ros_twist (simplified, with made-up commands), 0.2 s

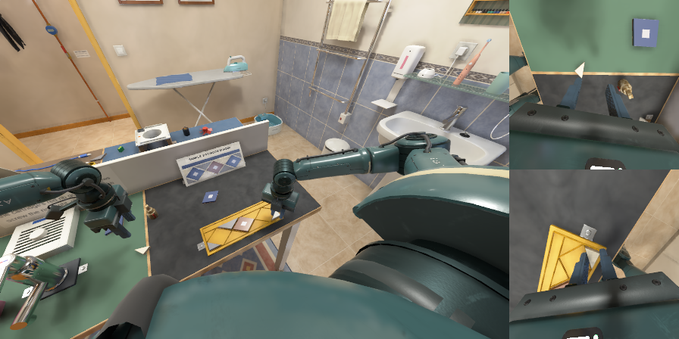R 356 -274 866, 0 0 -100, -80 -59 0, 21. L 497 168 943, -1 0 -100, 97 -23 -1, 45. Base. Camera 101 -40 1407, 63 -35 -69, -48 -88 0

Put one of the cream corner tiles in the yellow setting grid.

right_twist: {linear: {x: 0.000, y: 0.000, z: 0.000}, angular: {x: 0.00, y: 0.00, z: 0.00}}
right_gripper: {position: 0.031}
left_twist: {linear: {x: 0.000, y: 0.000, z: 0.000}, angular: {x: 0.00, y: 0.00, z: 0.00}}
left_gripper: {position: 0.045}
cmd_vel: {linear: {x: 0.000, y: 0.000}, angular: {z: 0.00}}
